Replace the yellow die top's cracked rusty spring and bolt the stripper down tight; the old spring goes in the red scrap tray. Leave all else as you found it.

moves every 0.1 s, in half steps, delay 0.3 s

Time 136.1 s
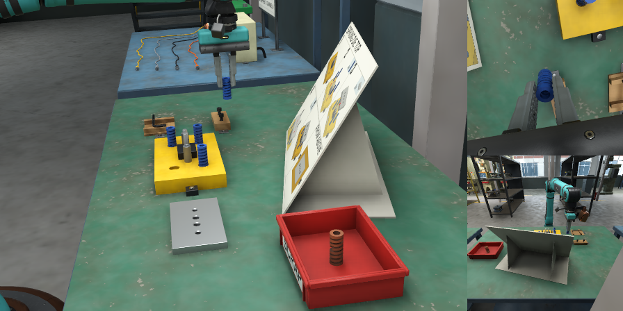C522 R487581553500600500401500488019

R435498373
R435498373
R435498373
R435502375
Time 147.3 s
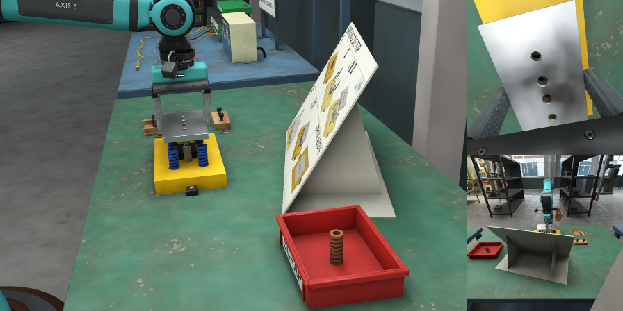C522 R467592518500600500401500488088

R498496500
R498502500
R496508498
R496508500
R496508500
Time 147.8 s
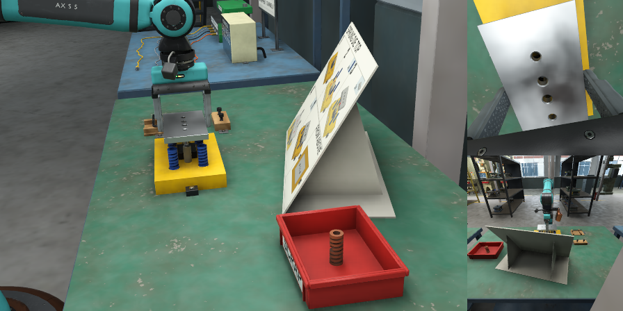C522 R467592518500600500401500488088

R498506500
R498502500
hold
hold
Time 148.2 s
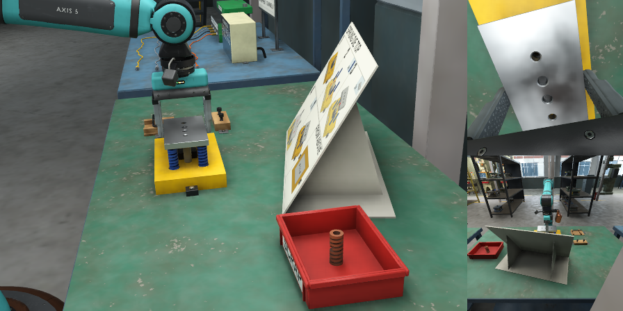C522 R467596518500600500401500488088

R498500502500500500518
hold
hold
hold
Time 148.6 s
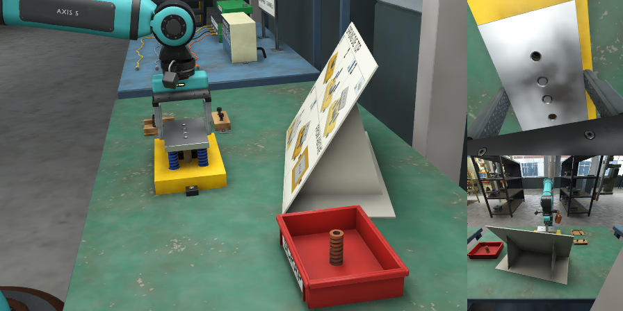C522 R467596518500600500401500488098

R498496500
R498478502500496500500
R499458508500492500500
R506446533500480500500
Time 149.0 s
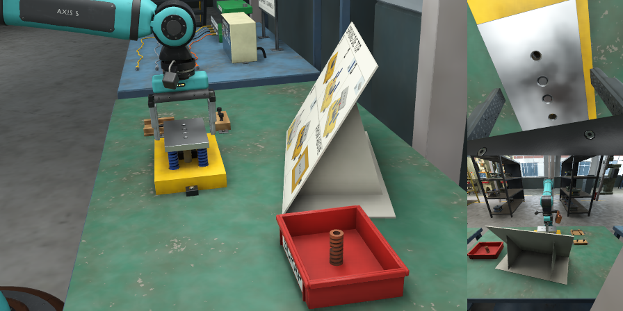C522 R467596518500600500401500488106

R515448565500468500460
R527464596500460500460
R532478615500456500460
R534488624500456500460
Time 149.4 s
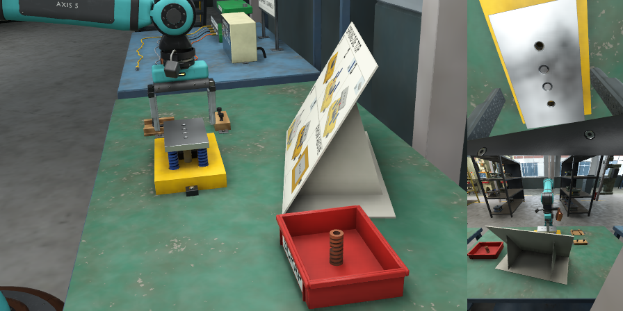C522 R468589522500600500402500479103

R533494628500456500464
R532496629501456498500
R534498629501456498500
R535504627501456498500
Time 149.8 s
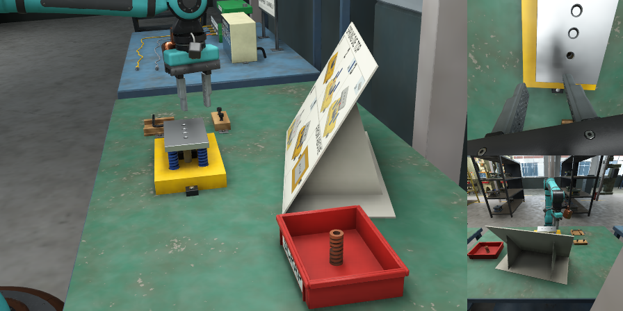C522 R474587542500600499411499455028

R536510626502456501500
R534528620502454501500
R528546610502454501500
R520566582501454499500
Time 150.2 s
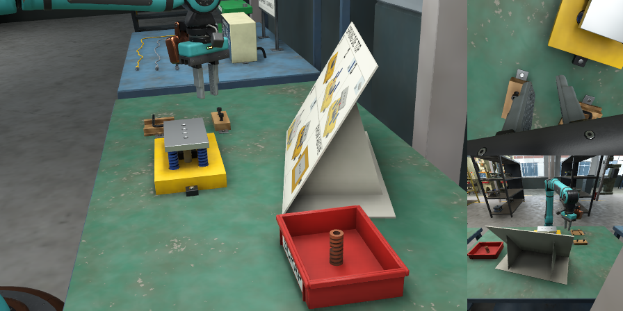C522 R480587563500600499425500434028

R512572553502458499500
R505554524502470499500
R501528509
hold
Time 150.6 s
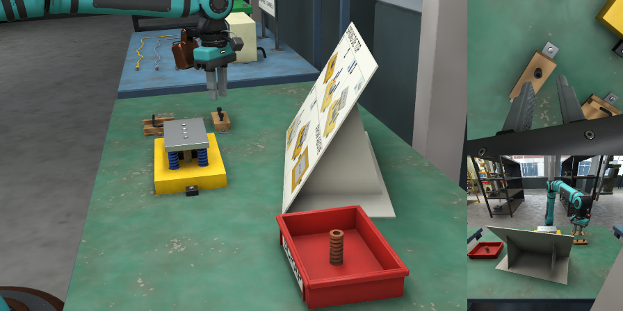C522 R485597579500600499445499417028

hold
hold
hold
hold
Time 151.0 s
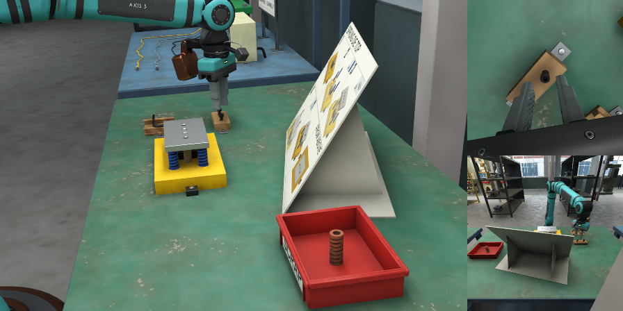C522 R485601580500600500450500413028

hold
R499498498
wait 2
R499516498
R499532498
R499540498
R498534501
R498518501
R497508499
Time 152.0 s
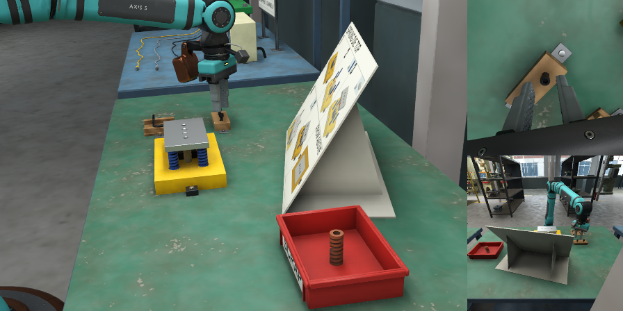C522 R485604579500600500450500413028

hold
R497498499500500500472
hold
hold
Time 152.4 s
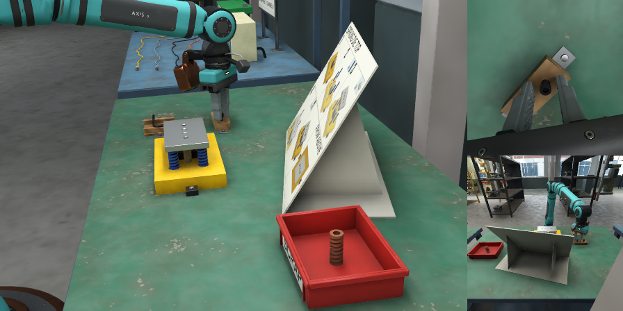C522 R485608580500600500450500413028

hold
hold
hold
R499478498
R499456498
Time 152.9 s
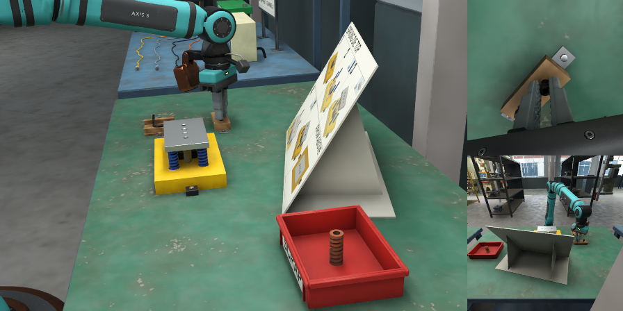C522 R485608580500600500450500413012

R497424495
R494406485
R490392462
R484392435
R475410404
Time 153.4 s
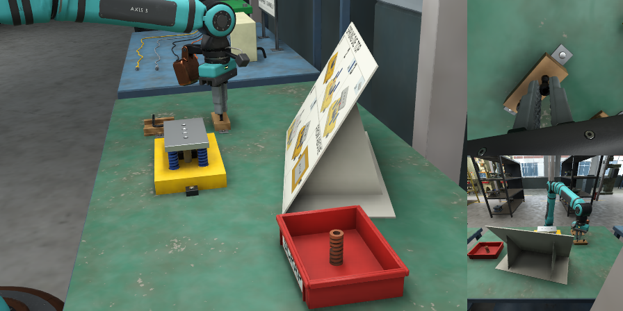C522 R485600579500600500450500413012

R470434382
R467466365
R466484359
R465494357
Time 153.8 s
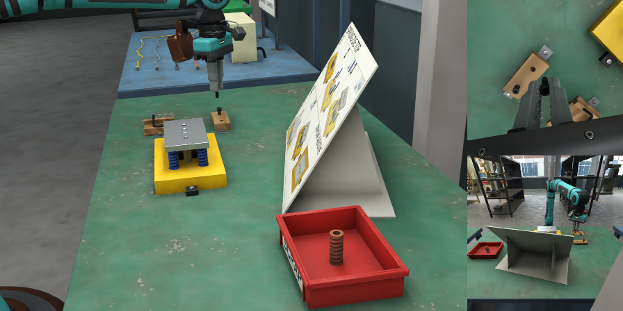C522 R483584568500600500451500413012

R465498357
R465498357
R465500357
R465504357
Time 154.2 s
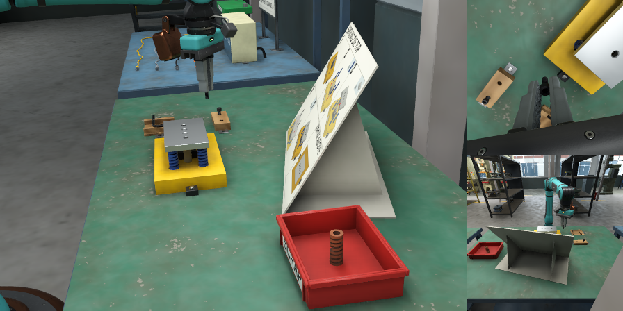C522 R477581545500600501451501413012

R464510364
R472522390
R478530421
R489526456
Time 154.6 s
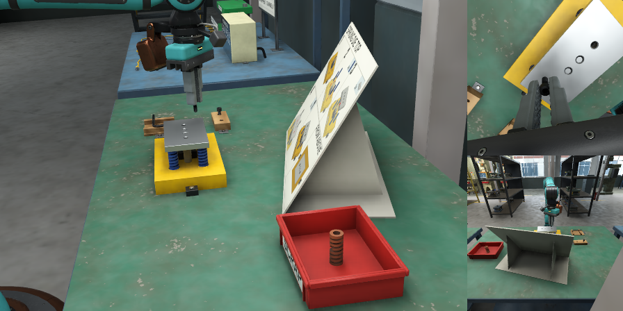C522 R472581522500600501451501413012

hold
hold
R497498499
hold
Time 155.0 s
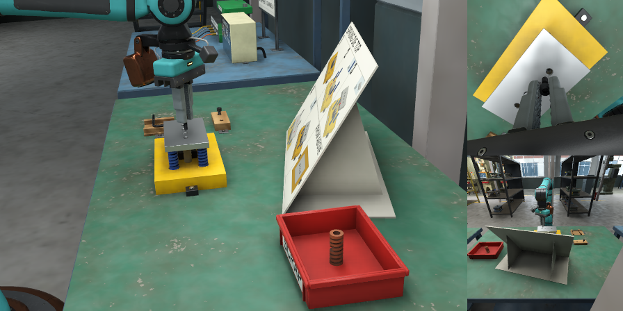C522 R469586509500600500451500413012

hold
R497508499
R497520499
R498530501
R498530501
R498526501
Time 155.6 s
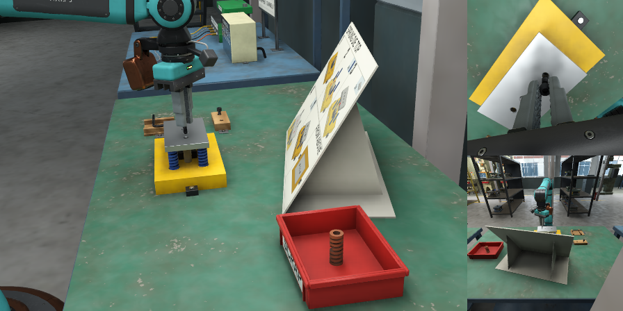C522 R468587508500600500450500413012

R497518502
R497510502
hold
hold
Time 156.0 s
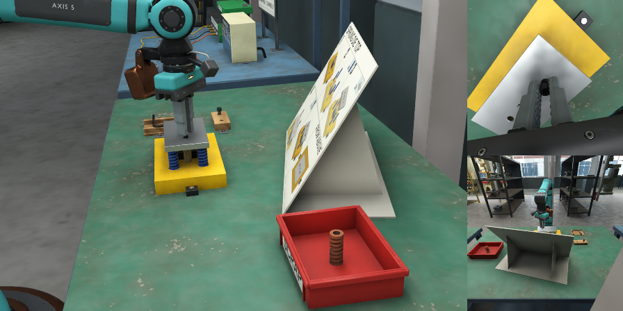C522 R469592508500600500450500413012

R497500499500544500500
R497500499500588500500
R497502499500624500500
R497502500500634500500
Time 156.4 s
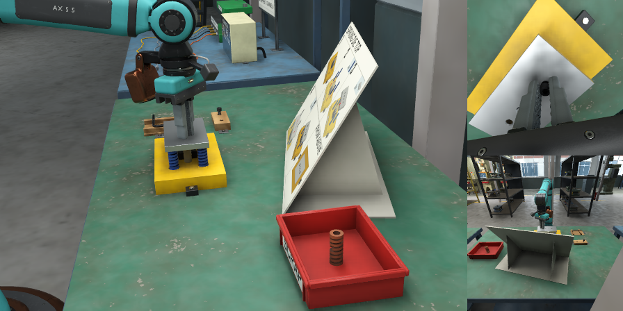C522 R469593508500600500450500413012

R497500500500638500500
R497500501501638498500
R498500501501638498500
R498500502500638498500
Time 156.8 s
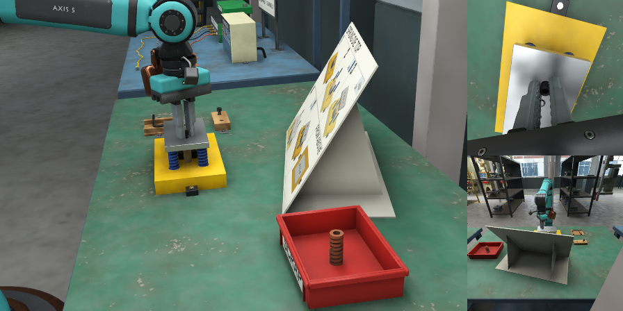C522 R468593508500600500407500462012

R498500500500638500500
R498500501500638500500
R500500500499638498500
R500500500499638498500
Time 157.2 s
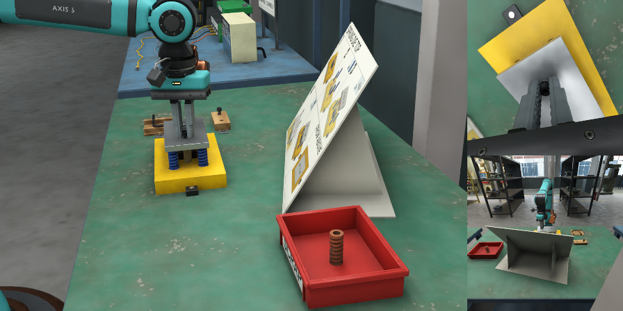C522 R468593508500600500408500540012

R500500500498638499500
R500500500499638497500
R500500500499638498500
R500500500500638498500
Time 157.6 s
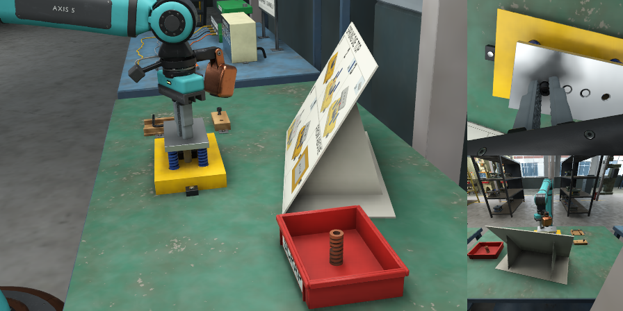C522 R468593508499600500464500593012

R500500500500638500500
R500500500500638500500
R499500498500638500500
R500500497499638498500
